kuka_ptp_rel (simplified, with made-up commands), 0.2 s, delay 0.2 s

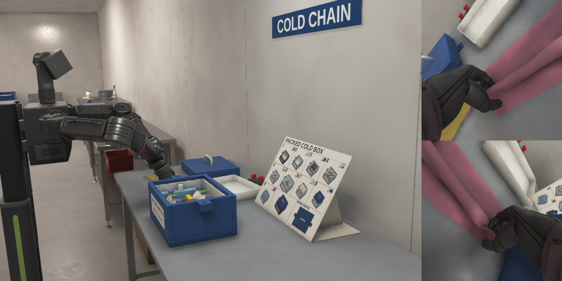R joints 93 52 -120 110 53 -63 70, 489 -252 23, -25 -18 -95, 97 -4 -24, 29, tips 13 19 104, 17 60 105, 3 60 105, -10 61 102, -23 61 92. L joints 90 4 -117 82 68 -60 87, 519 -56 22, -24 1 -97, -97 4 24, 29, tips 12 -19 104, 18 -60 105, 3 -60 105, -11 -61 102, -24 -62 92. Torso joints 720. Base. Camera 120 -1801 563, 33 92 -18, 94 -35 -4

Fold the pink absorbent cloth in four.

R: PTP_REL {A1 -0.36, A2 1.22, A3 -0.33, A4 2.50, A5 -3.38, A6 -0.67, A7 2.47}
R: GRIP(33.5)
L: PTP_REL {A1 0.38, A2 0.60, A3 -0.59, A4 3.99, A5 -3.45, A6 -1.10, A7 4.56}
L: GRIP(34.2)
